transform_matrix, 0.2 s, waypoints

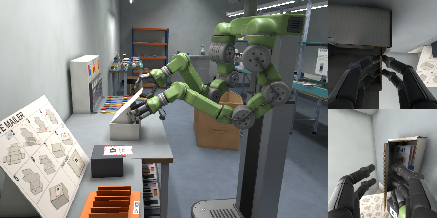R 547 -64 218, 80 -8 -59, -59 7 -81, 32, tips 18 -24 147, 18 24 147, -18 24 147, -18 -24 146. L 591 49 121, 87 -8 -48, 8 100 -2, 0, tips 19 4 147, 18 -10 146, -18 -9 147, -18 5 146. Base. Camera 639 1260 478, -16 -95 -26, -99 16 3
right matrix: -0.106 -0.588 0.802 0.547 -0.994 0.067 -0.083 -0.064 -0.005 -0.806 -0.592 0.218; gripper: 0.032; thumb: 0.018 -0.024 0.147; index: 0.018 0.024 0.147; middle: -0.018 0.024 0.147; ring: -0.018 -0.024 0.146
left matrix: -0.483 0.083 0.871 0.591 0.021 0.996 -0.084 0.049 -0.875 -0.022 -0.483 0.121; gripper: 0.000; thumb: 0.019 0.004 0.147; index: 0.018 -0.010 0.146; middle: -0.018 -0.009 0.147; ring: -0.018 0.005 0.146
base: 0.000 0.000 0.000

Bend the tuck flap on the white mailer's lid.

right matrix: -0.106 -0.588 0.802 0.547 -0.994 0.067 -0.083 -0.063 -0.005 -0.806 -0.592 0.218; gripper: 0.021; thumb: 0.018 -0.019 0.147; index: 0.018 0.018 0.147; middle: -0.018 0.019 0.147; ring: -0.018 -0.019 0.146
left matrix: -0.484 0.081 0.871 0.591 0.017 0.996 -0.083 0.049 -0.875 -0.025 -0.484 0.120; thumb: 0.019 -0.004 0.143; index: 0.018 0.001 0.141; middle: -0.018 0.008 0.139; ring: -0.018 -0.006 0.141
